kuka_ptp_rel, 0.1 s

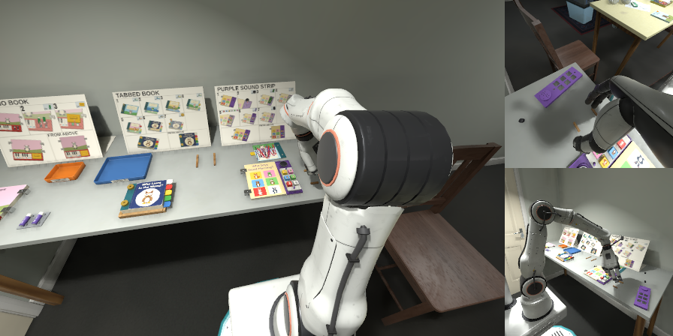R joints 12 9 108 -52 79 137, 551 -228 93, 47 -18 -86, -79 -51 -33, 85, tips 21 10 177, 33 117 178, 9 117 178, -14 57 94, -30 55 84. Torso joints 370. Base. Camera 21 141 639, 70 -13 -70, -19 -98 0

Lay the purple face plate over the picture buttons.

PTP_REL {A1 -0.04, A2 -1.17, A3 3.19, A4 -4.23, A5 -4.38, A6 3.33}
GRIP(81.1)
SET_ring({ring_x -1.0, ring_y 0.0, ring_z 0.6})
SET_little({little_x 0.0, little_y -1.0, little_z 0.8})
